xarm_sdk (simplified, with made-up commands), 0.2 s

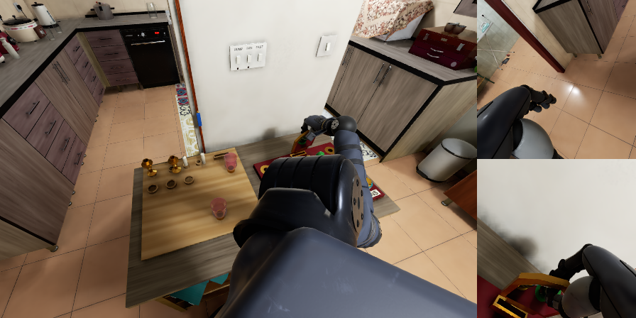R 135 -779 185, 11 -29 -95, 73 -63 28, 5, tips 15 36 125, 24 55 126, 7 56 126, -10 42 56, -22 42 51. L 399 340 297, 0 0 -100, -98 -20 0, 96, tips 15 12 123, 21 -106 124, 4 -106 125, -13 -107 122, -28 -104 102. Base. Head -61 47. Camera 88 -70 726, 33 -60 -73, -88 -48 0
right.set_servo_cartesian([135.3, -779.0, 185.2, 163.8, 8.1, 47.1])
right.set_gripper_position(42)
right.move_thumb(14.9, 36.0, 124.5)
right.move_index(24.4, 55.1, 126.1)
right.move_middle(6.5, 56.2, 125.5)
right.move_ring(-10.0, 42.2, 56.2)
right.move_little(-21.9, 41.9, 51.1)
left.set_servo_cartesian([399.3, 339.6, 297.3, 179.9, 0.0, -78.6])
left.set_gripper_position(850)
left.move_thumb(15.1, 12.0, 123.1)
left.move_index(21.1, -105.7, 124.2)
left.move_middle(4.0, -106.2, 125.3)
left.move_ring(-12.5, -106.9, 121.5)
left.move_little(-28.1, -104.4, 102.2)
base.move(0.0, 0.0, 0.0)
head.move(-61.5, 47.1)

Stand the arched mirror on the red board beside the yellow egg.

right.set_servo_cartesian([137.9, -777.6, 178.1, 163.6, 7.7, 45.6])
right.set_gripper_position(0)
right.move_thumb(16.9, 55.6, 117.0)
right.move_index(21.7, 44.3, 122.0)
right.move_middle(5.7, 47.0, 120.8)
right.move_ring(-10.5, 41.7, 56.8)
right.move_little(-21.2, 41.1, 51.7)
left.set_servo_cartesian([399.6, 339.9, 297.1, 179.8, -0.1, -78.6])
